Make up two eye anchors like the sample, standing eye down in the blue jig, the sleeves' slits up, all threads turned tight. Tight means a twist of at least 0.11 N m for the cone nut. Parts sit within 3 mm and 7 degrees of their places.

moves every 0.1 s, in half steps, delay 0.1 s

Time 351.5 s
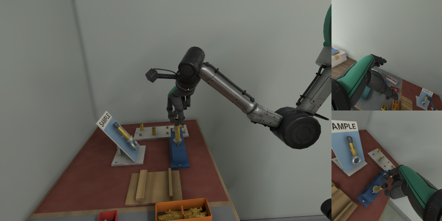C519 R505563403499600501475499597002t502535625i529558625m507545568r490541561l478541555e582562375 L533458285446560559578509562096t515512623i521394624m504394625r487393622l472396602e583487208

Rt508510499i495490497m500500501
Rt508506500i495493498m500500501l501500501
Rt508505500i496494498
Rt508505499i496494498r500500501
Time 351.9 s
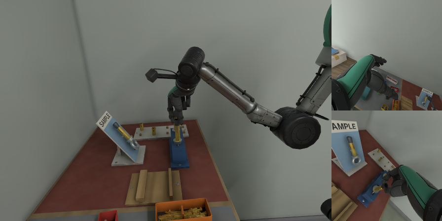C519 R505563403499600501475499597000t505537625i525556625m507545569r490541562l479541556e582562375 L533458285446560559578509562096t515512623i521394624m504394625r487393622l472396602e583487208

Rt509505498i496494497m500500501
Rt510505498i495494497
Rt511506498i495493497
Rt511508498i496493497
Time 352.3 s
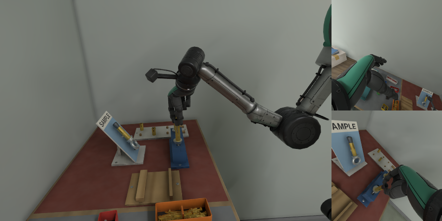C519 R504563403499600501475499597002t507534624i520558625m507545570r490541562l479541556e582562375 L533458285446560559578509562096t515512623i521394624m504394625r487393622l472396602e583487208

Rt511509497i497492497
hold
Rt505499500i498502500
Rt502494501i499507501
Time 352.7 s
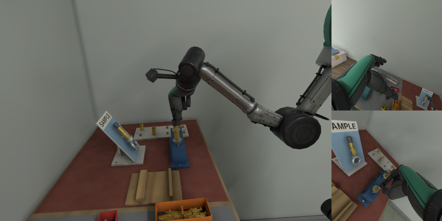C519 R505563403499600501475499597001t515535624i516558625m507545570r490541562l479541556e583562375 L534458285446560559578509562096t515512623i521394624m504394625r487393622l472396602e583487208

Rt502493501i499508501
Rt497495500i501505500
Rt492499500i507501500
Rt487503500i511496500
